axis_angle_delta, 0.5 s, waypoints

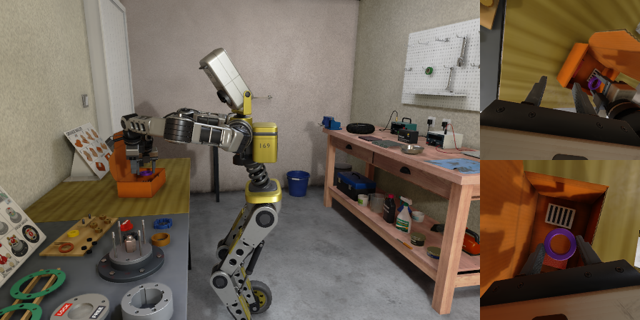R 505 0 93, 15 -31 -94, -91 -42 -1, 60. L 480 200 172, 17 -34 -92, 27 -89 38, 50. Base. Camera -21 1435 514, 5 -97 -24, -100 -4 -1

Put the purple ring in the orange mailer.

right position: 0.4 0.2 -7.0; rotation: -0.22 0.15 -0.96 0.5; gripper: 4.0
left position: 0.0 0.0 0.0; rotation: 0.14 0.98 0.11 0.1
base: 0.0 0.0 0.0
